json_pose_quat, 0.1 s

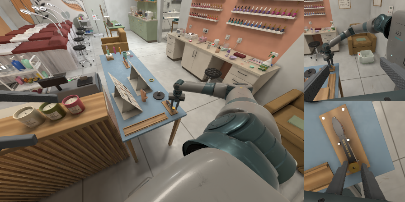R 476 -575 62, 0 0 -100, -68 -73 0, 33. L 399 76 576, -31 -88 -35, -95 29 10, 128. Base. Camera 119 -50 780, 55 -42 -72, -60 -80 0
{"right": {"position": [0.476, -0.575, 0.062], "rotation": [0.002, -0.930, 0.367, 0.001], "gripper": 0.033}, "left": {"position": [0.399, 0.076, 0.576], "rotation": [0.481, 0.511, -0.644, 0.306], "gripper": 0.128}, "base": [0.000, 0.000, 0.000]}

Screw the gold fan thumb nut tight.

{"right": {"rotation": [0.001, -0.971, 0.238, 0.002]}}
